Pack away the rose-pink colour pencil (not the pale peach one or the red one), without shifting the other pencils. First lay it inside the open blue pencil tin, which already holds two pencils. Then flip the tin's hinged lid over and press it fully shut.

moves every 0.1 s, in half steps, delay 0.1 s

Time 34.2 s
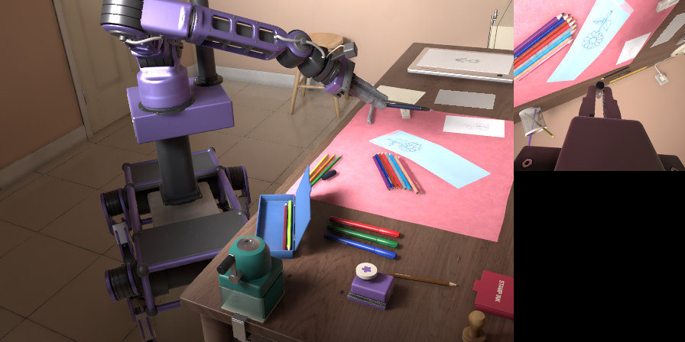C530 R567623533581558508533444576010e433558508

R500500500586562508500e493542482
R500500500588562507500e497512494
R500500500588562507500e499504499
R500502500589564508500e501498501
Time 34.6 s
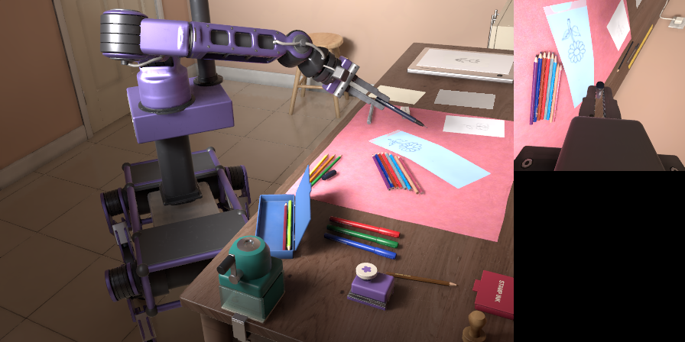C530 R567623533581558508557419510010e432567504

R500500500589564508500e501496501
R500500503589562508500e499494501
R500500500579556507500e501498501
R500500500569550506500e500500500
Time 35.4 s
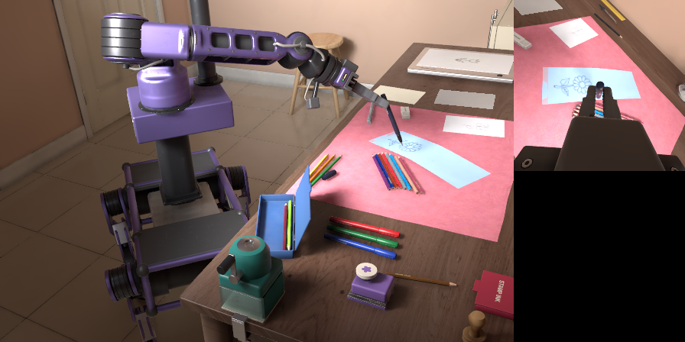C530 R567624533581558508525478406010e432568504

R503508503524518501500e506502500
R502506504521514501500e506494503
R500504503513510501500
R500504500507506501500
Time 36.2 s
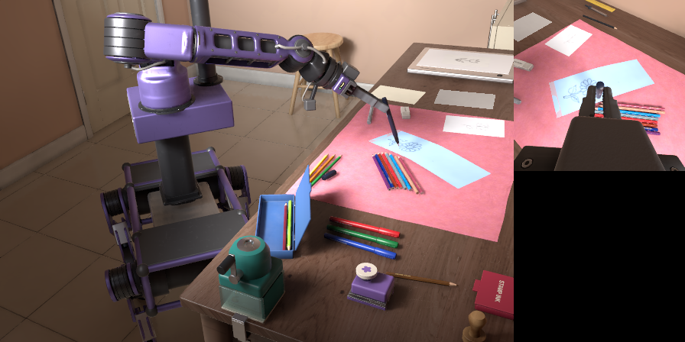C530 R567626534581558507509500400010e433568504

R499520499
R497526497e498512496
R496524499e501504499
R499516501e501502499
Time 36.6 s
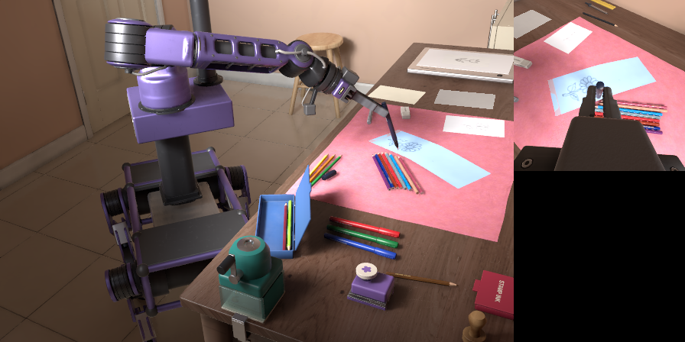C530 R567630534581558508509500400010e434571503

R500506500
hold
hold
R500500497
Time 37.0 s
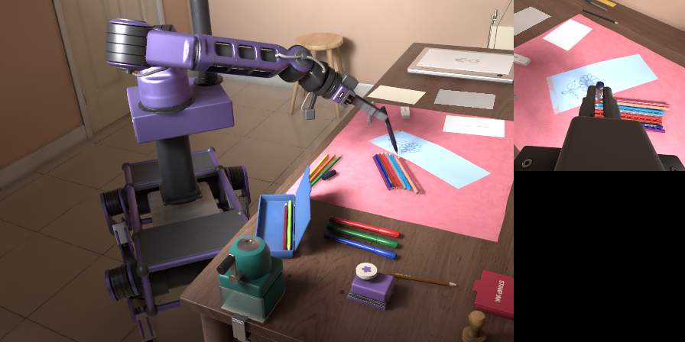C530 R567632534581558508509500400010e434571503

R500500494
R500502494
R500504497
hold
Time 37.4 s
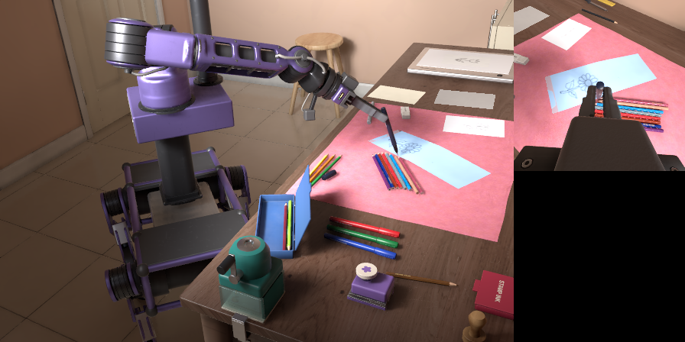C530 R567632533581558507509500400010e434571503

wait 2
R500500497
R501500496
R501500493
R501498493
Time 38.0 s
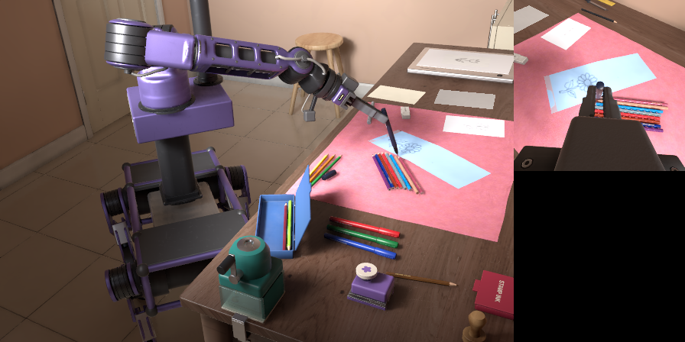C530 R567632532581558507509500400010e434571503

R501498490
R501500490
hold
hold
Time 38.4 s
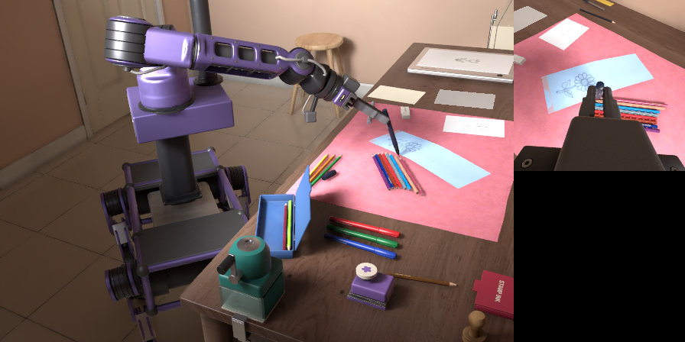C530 R567632530581558508509500400010e434570503

R500500500
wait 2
R500500497
R501500493
R501500487
R501500484
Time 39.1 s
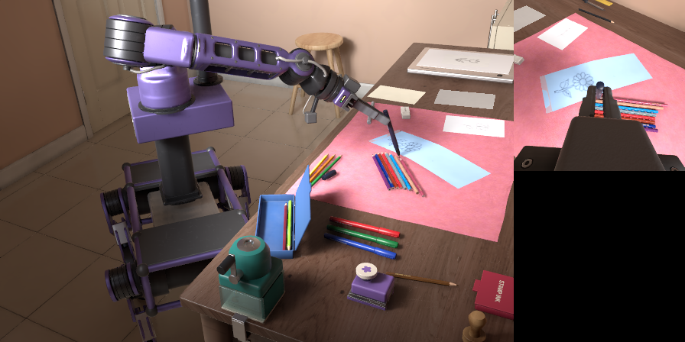C530 R567632529581558508509500400010e434569504

R501502482
R501500479
R502500477
R502500477e503480508
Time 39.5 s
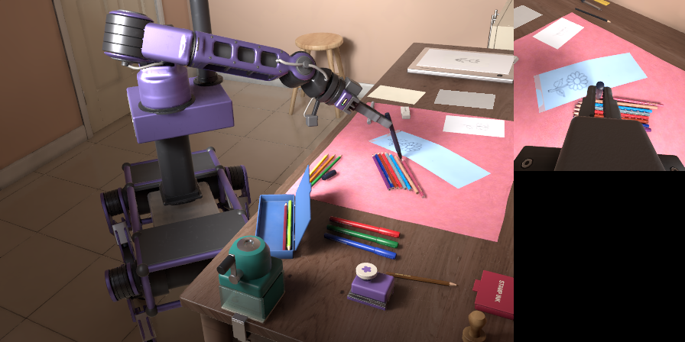C530 R568632525581558508509500400010e433567504

R502500480
R502498483
R503500486
R501500493
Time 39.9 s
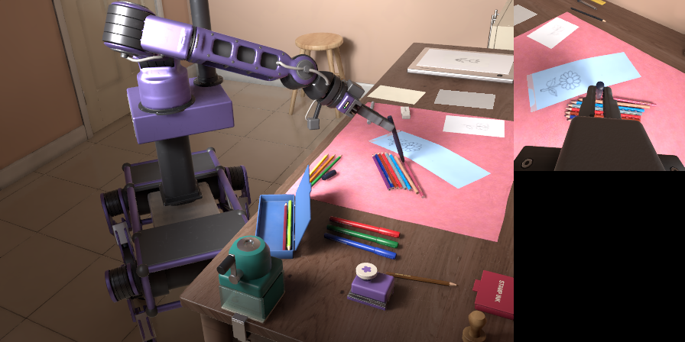C530 R568632521581558508509500400010e434564506

R500500497
hold
hold
R498498487
R498496473
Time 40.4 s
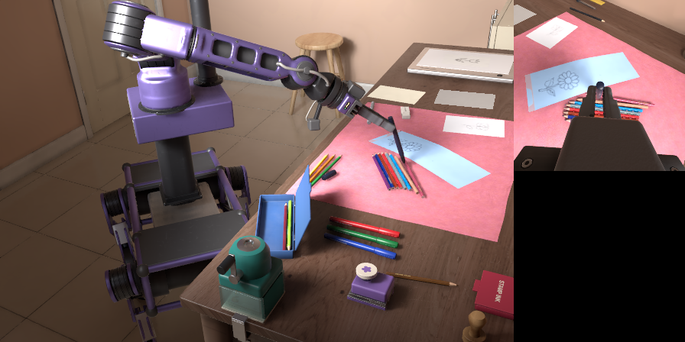C530 R568632520581558508509500400010e434564506

R499496460500504497500
R499498455500510497500
R499500458500512497500
R501500465500508497500
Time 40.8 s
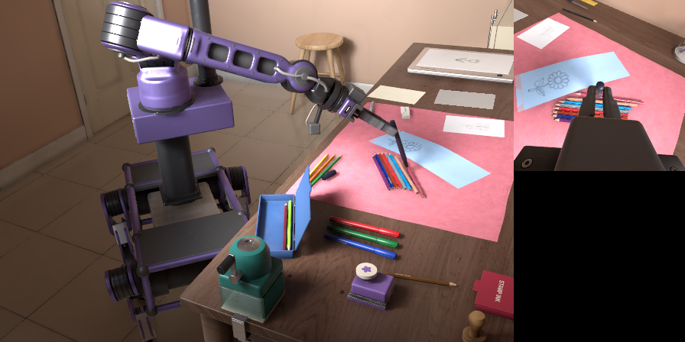C530 R568632513582557505506500400010e433564506

R507500476500504500500
R512500481500502500500e514500500
R518500484
R518500484
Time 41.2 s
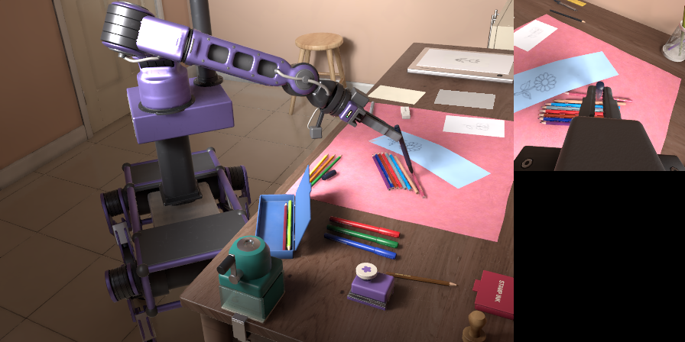C530 R570632507582557502502500400010e435564505

R519500485
R519498485
R517500488e507532490
R514500488e503540489
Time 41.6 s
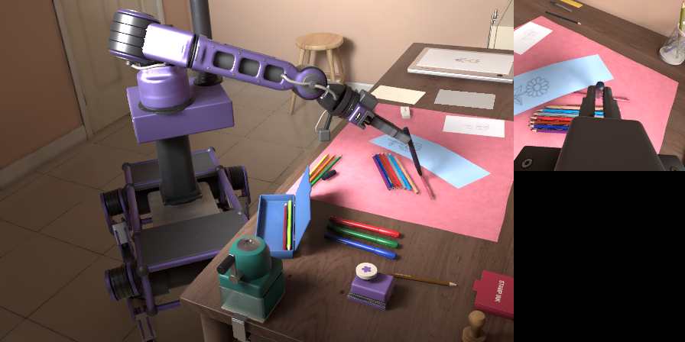C530 R574632504582557502502500400010e437568504

Re500530492
R503500497
hold
hold
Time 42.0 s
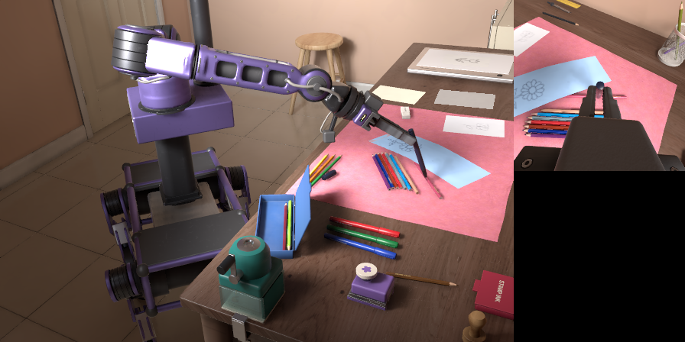C530 R575632502582557502502500400010e437574502

hold
R500490503
R500484506
R509488517e501530493
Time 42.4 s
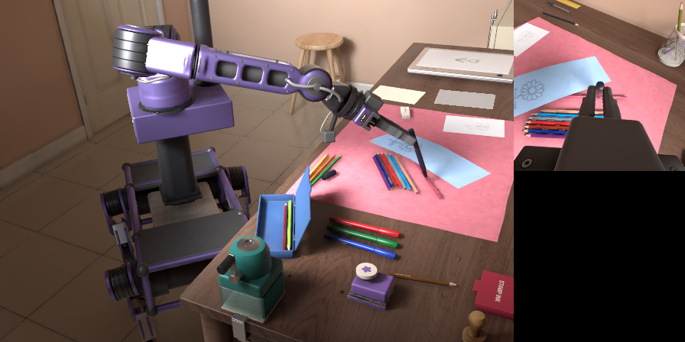C530 R576631503583556502502500400010e437574502

R519498524e505598480
R516506515e502596483
R504512504
R497510500
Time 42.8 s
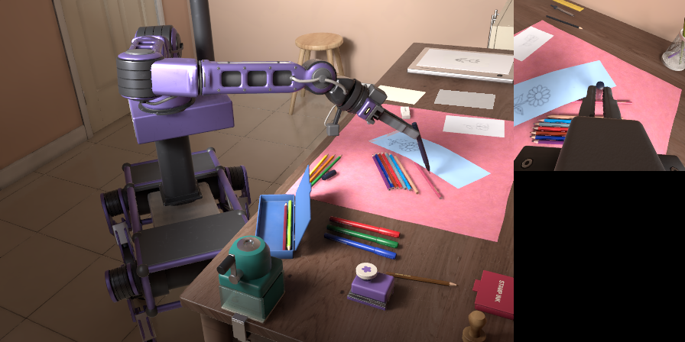C530 R578630506582557502502500400010e437587500

R494506497e496484502
R487502493e490478502
R480500489e482476502
R474500484e480470503
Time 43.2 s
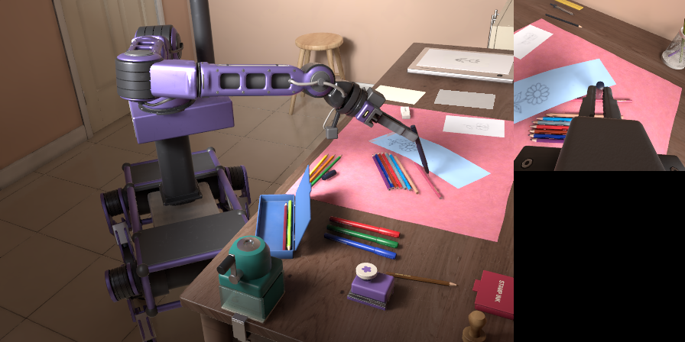C530 R576631505583556502502500400010e435585500

R476498485e482468505
R484500490e489480503
hold
hold
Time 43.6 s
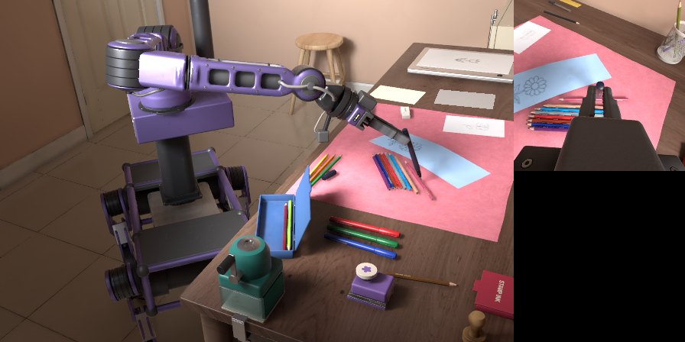C530 R572631503583556502502500400010e432580501

hold
R503492503e506488503
R503486503e507470507
R490488507e496458510
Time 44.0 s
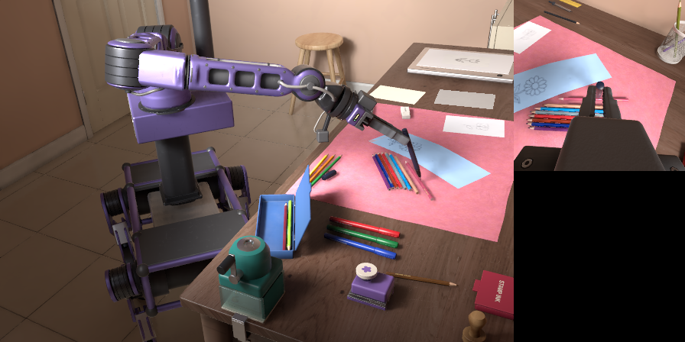C530 R572631503583556502502500400010e432579501

R476496508e486456512
R479506508e490464510
R493514504e503480506
R504512498
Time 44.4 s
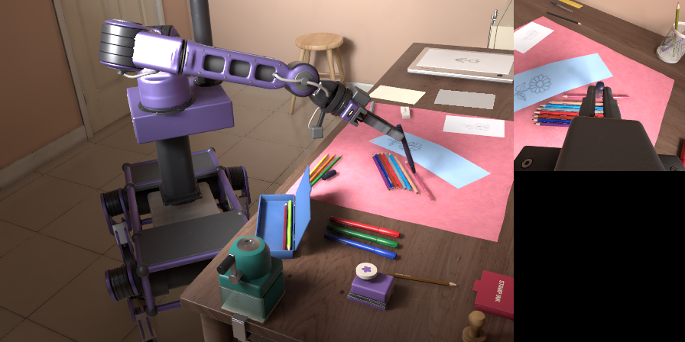C530 R569630504583556502502500400010e431571503

R513504493
R517502491501502499500
R520502491500502494500
R521502490498502493500
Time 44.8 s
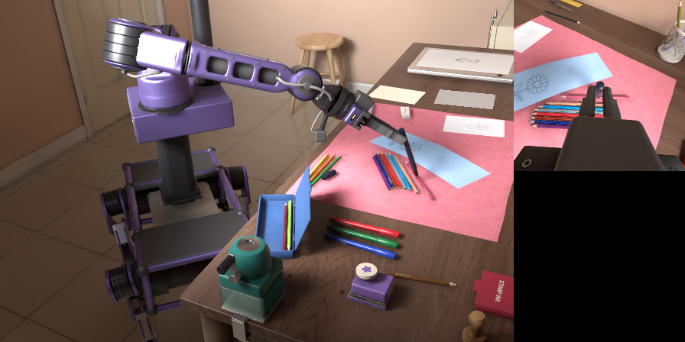C530 R571631503583556502502501400010e433571503

R520502488500502494500
R521502490500502494500e511516497
R518504490500504494500e508524494
R513500493
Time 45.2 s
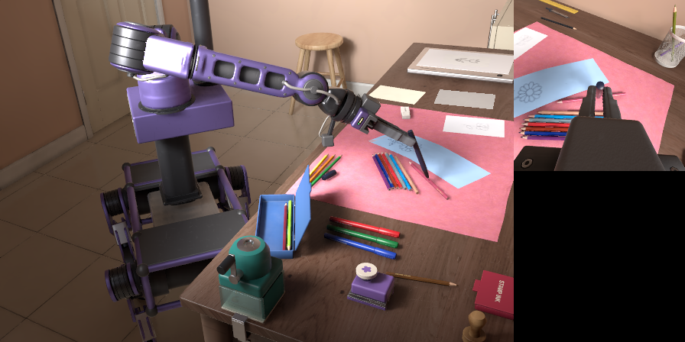C530 R576632501585552500500500400010e436573503

R504498496500500497500
R500500500
hold
hold
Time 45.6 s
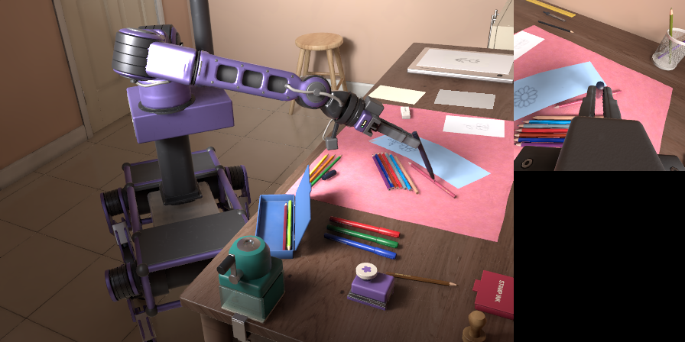C530 R577632500586550499499500400010e437576502

R499492501
R499486504
R506490511
R513500518500498497500e503528494
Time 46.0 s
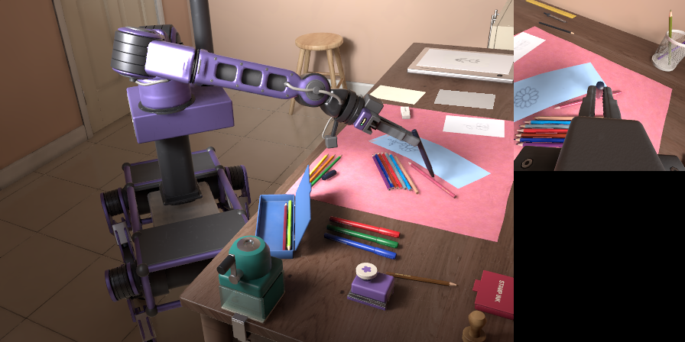C530 R577631501586550499499500400010e437575502

R510510515e501544490
R503516506e498532493
R497512497e499506499
R493506493500500503500e499492501
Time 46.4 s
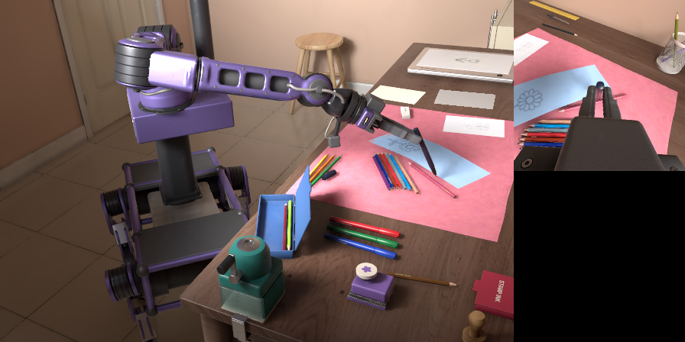C530 R579632503587549500500500400010e437580501

R488498486500502506500e497472506
R486498483500502506500e497462509
R483498481500502506500e499460510
R481498482500502508500e495468509
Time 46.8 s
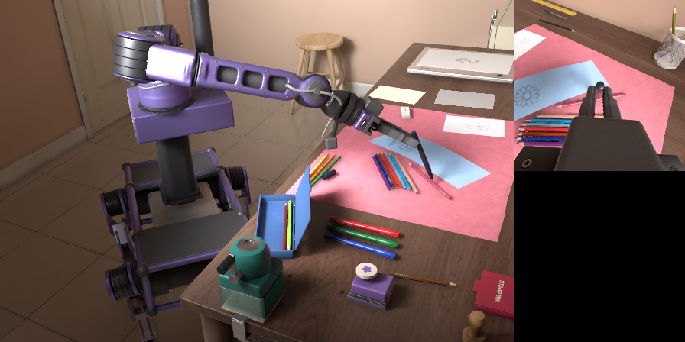C530 R577633501586552500499500400010e437576502

R481498485500502508500e492478506
R483498486500502506500e490492502
R490498490500502503500e492498500
hold
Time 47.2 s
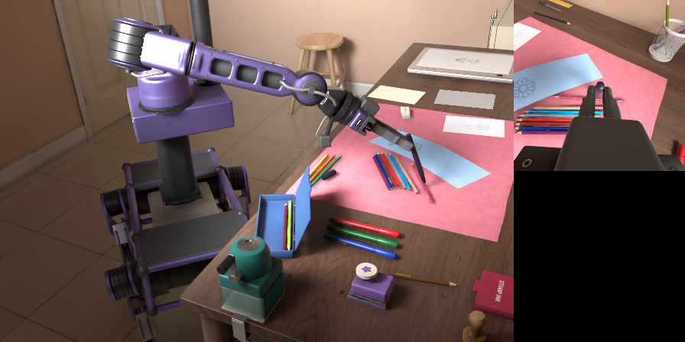C530 R573632497583556498498500400010e435571503

hold
hold
R503490503
R503482508
R491486521500498500500
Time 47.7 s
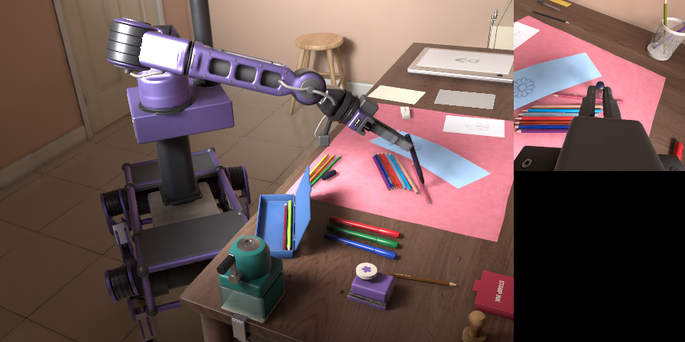C530 R573631497583556498497500400010e435571503

R475498532500496500500
R479508524
R493516510
R506514500
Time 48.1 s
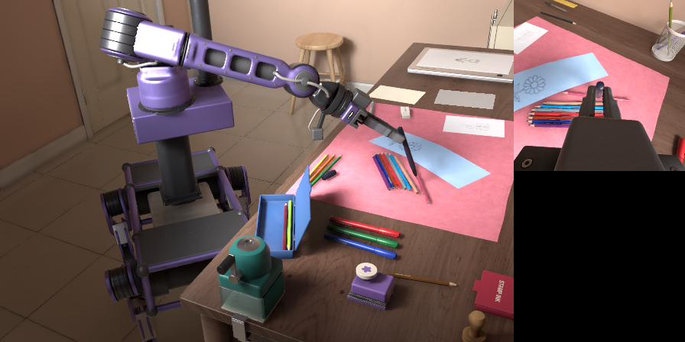C530 R569631502583556499499500400010e433566505

R510504496
R517502491500500497500
R520502488
R522502488500502494500
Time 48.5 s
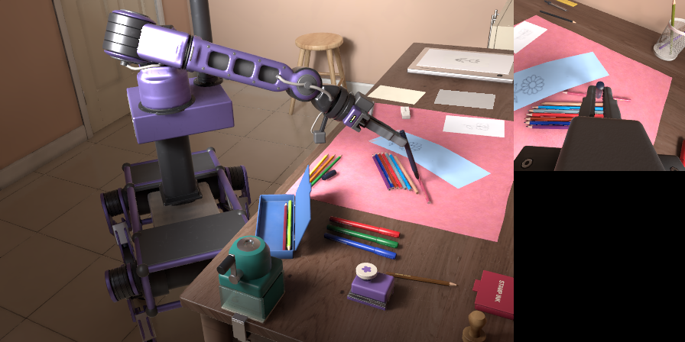C530 R571632501583556499499500400010e434568504

R521500490500502492500e513518495
R521502492e507534490
R520504491500502494500e503550486
R513500495
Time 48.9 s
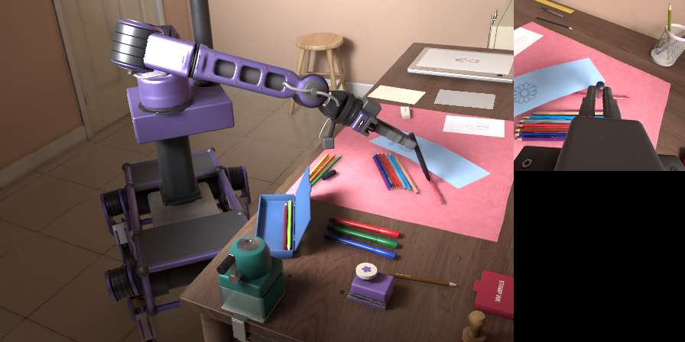C530 R576633499585552499498500400010e437573503

hold
hold
hold
R499492501
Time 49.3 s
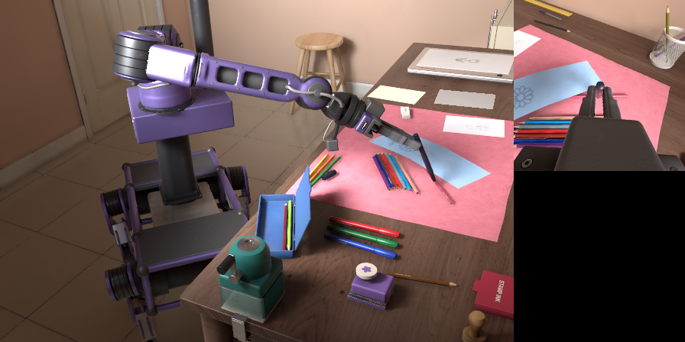C530 R577633498586551498498500400010e437577502

R499484504500500497500
R507488510500498494500
R516500515500498492500
R513512512500500492500e501534493
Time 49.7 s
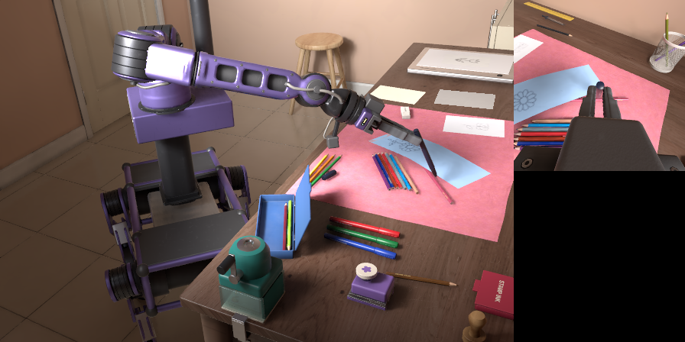C530 R578630500587548499498500400010e437577502

R503518506e501524496
R496512499500500500500e500500500
R491504495500500506500e502480504
R487498490500500508500e502466507
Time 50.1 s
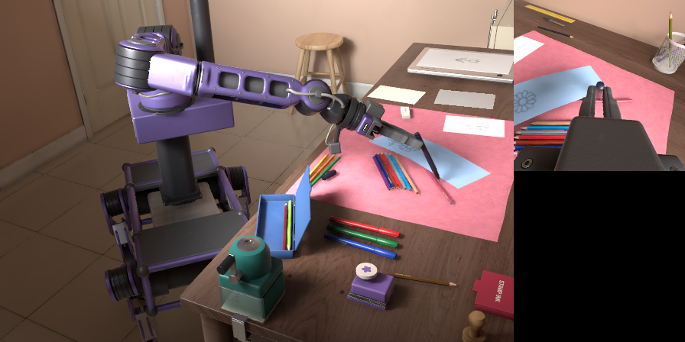C530 R579633501589546498498500400010e437581501

R483498489500500508500e502458510
R481496488500502508500e499460510
R481498488500502511500e499466510
R481496488500502511500e497472509
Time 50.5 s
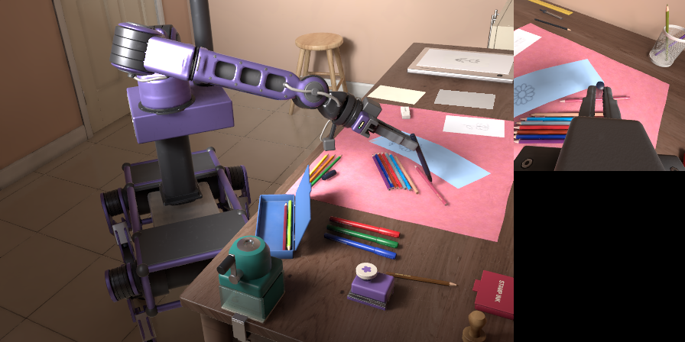C530 R575633498585552498497500400010e437573503

R483496489500502508500e494480506
R490498493e497488503
Re499496501
R500500500
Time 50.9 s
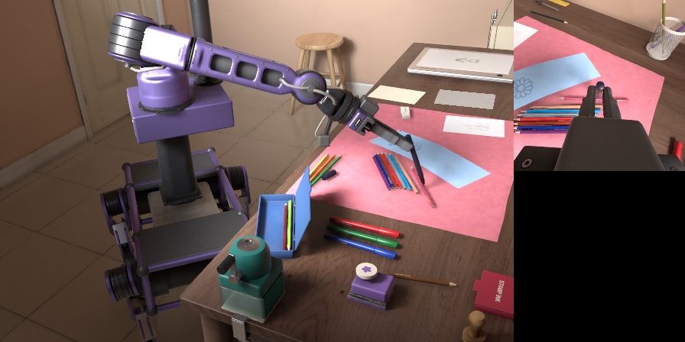C530 R573632496582556497496500400010e436569504

hold
R500498500
R501490501
R502484504
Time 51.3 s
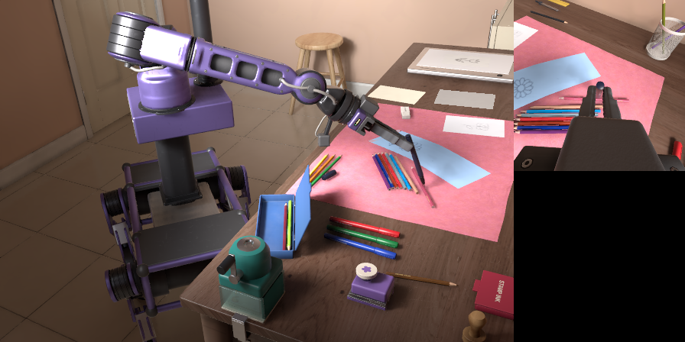C530 R573632496582556497496500400010e436569504

R489486509500498500500
R475496512
R478508509
R492516506
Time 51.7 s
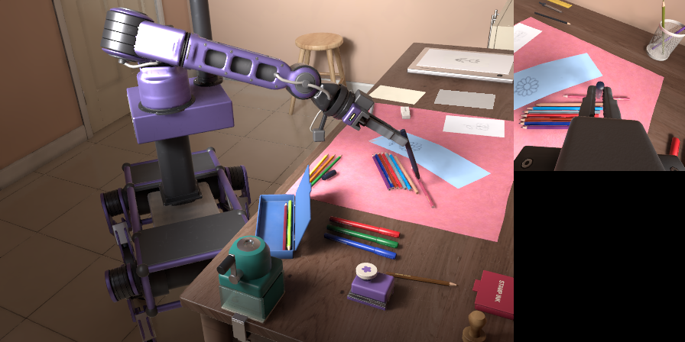C530 R569630498583556498497500400010e433567505

R504512498
R513506495
R517502491500500497500
R518502490500502494500
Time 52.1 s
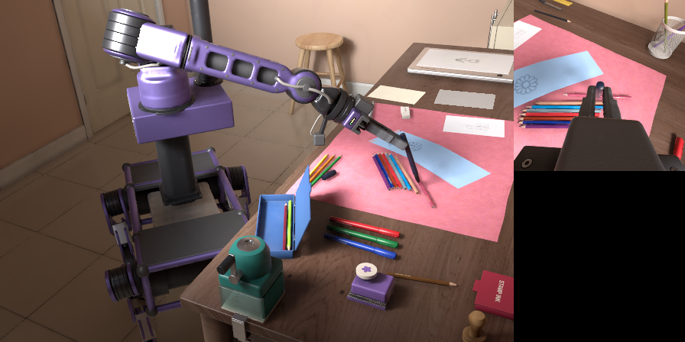C530 R571632498583556498497500400010e434567504

R520504488500502492500
R520502488500502492500e510516496
R518504487500502492500e504532490
R520502488500502492500e503538489
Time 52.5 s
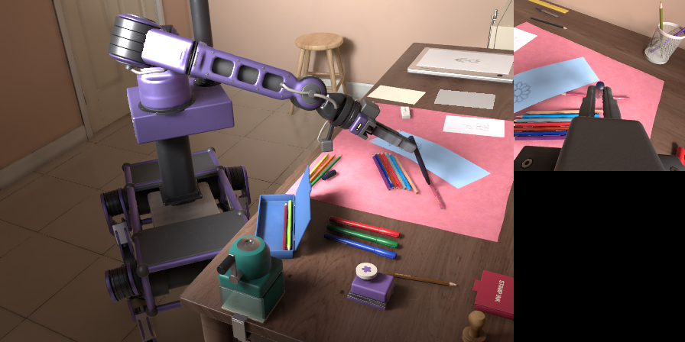C530 R575633495586551496496500400010e437572503

R520504488498504490500
R518504493498504490500
R511502494
R503500497500500497500
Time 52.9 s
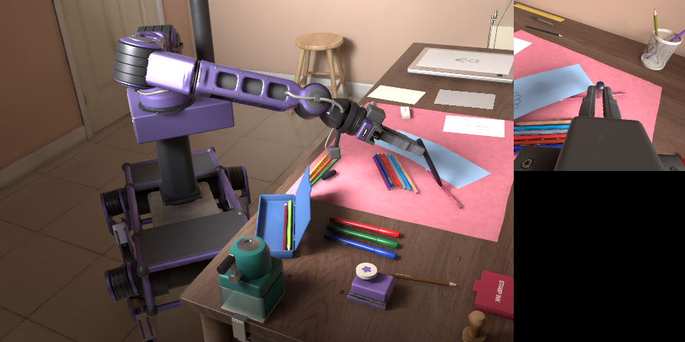C530 R579633494589546494494500400010e437580501

hold
hold
R499490501
R497484506
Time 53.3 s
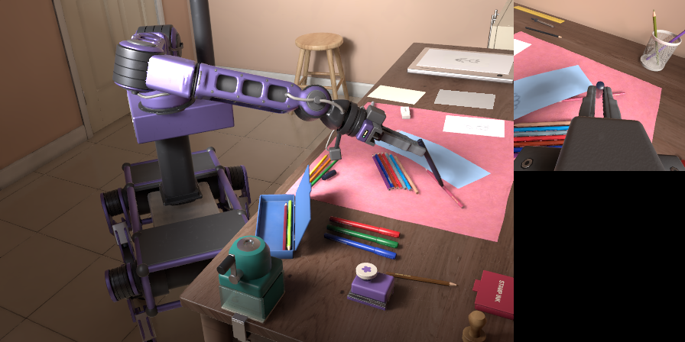C530 R579633493589545494494500400010e436581501

R505490515500498497500
R512502522501496493500e500532494
R510512518e500534494
R503514508e500518497
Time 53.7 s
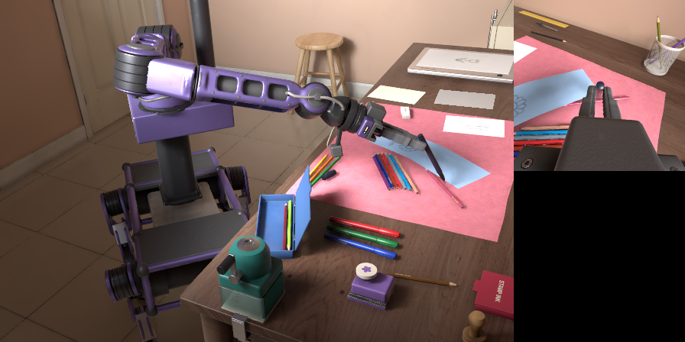C530 R580632497590542496496500400010e436583500

R497512497499500501500e501494501
R493506493499500504500
R488498489500500508500e504460507
R486494483502502510500e503456508
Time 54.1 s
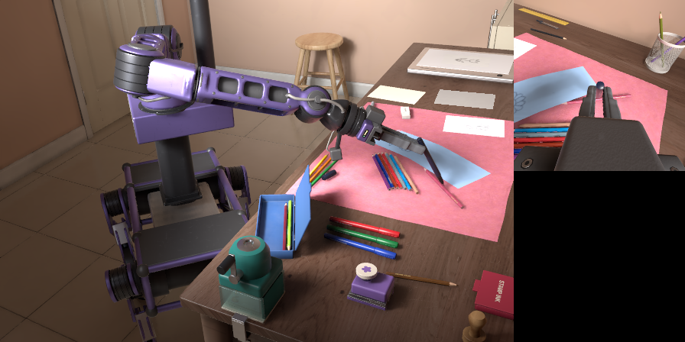C530 R579634496590544496496500400010e436583500

R484494482500502511500e502458510
R486496483500502511500e502462510
R484496485502502510500
R484496485502504510500
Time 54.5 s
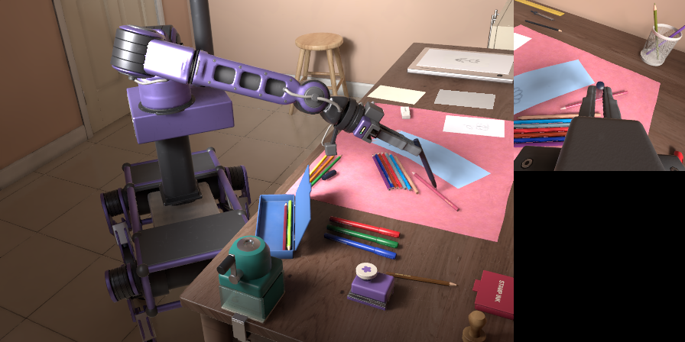C530 R575633492585552495494500400010e437573503

R484496485499504510500
R484496488500502508500
hold
R497500497500500503500
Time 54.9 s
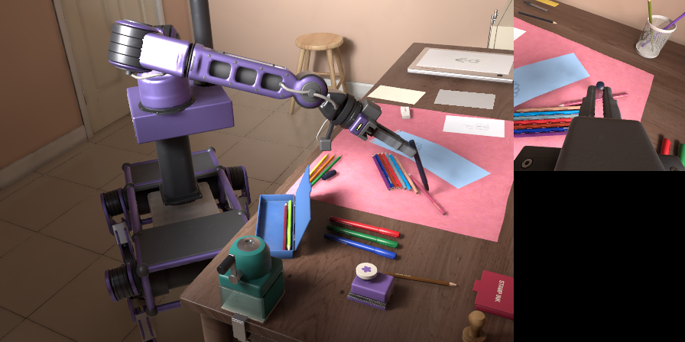C530 R572632490582557494492500400010e435572503

hold
hold
R503492500
R503484503
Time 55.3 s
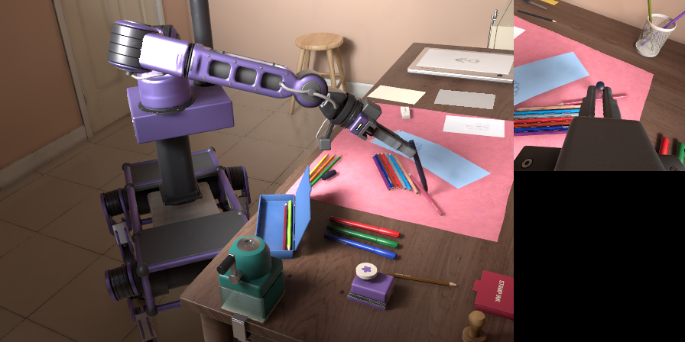C530 R573631490582557494492500400010e435572503

R489486506
R475496509501498499500
R479506508
R492516503
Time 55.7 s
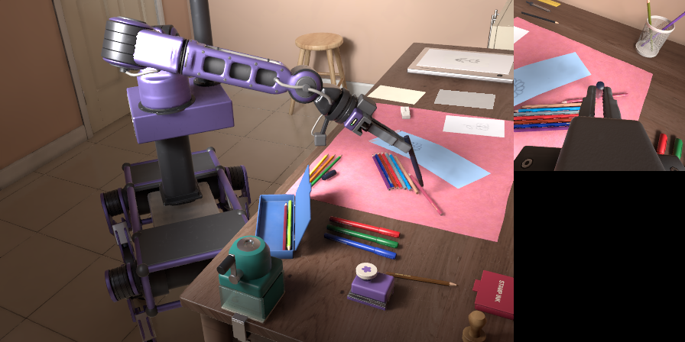C530 R570630491582557494493500400010e433570503

R503512500
R510506498499500499500
R517502497498500496500
R518502493500502494500
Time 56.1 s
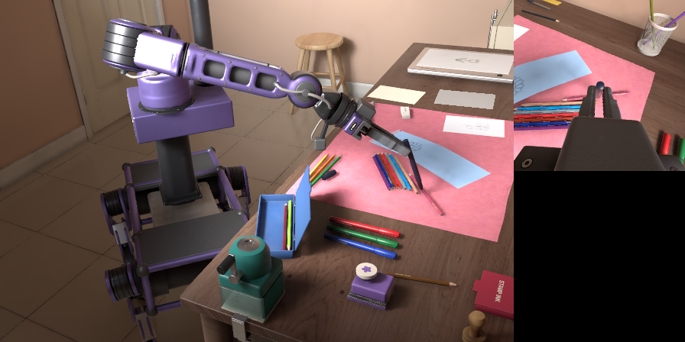C530 R571632491583556494493500400010e433571503

R517502491500502494500e517496502
R518502493500502492500e517496502
R520502491498502490500e511514497
R520504491498502490500e505532491
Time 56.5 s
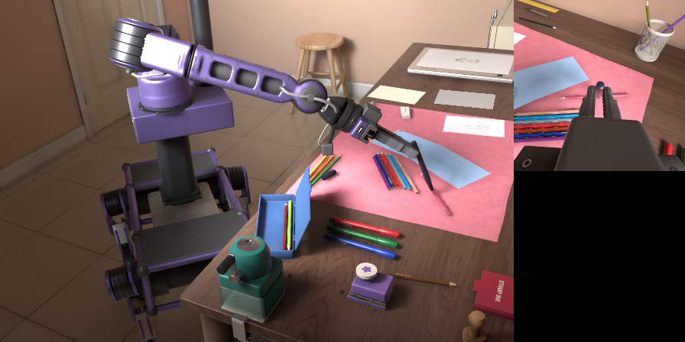C530 R575633489585552493492500400010e436571503

R520504494500502492500e503544489
R517502494500502492500
R510502493
hold
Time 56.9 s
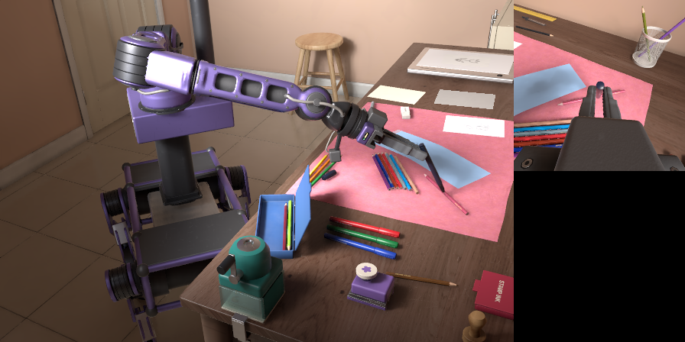C530 R578633488588546492490500400010e437579501

R500500500499500499500
hold
hold
R499490501
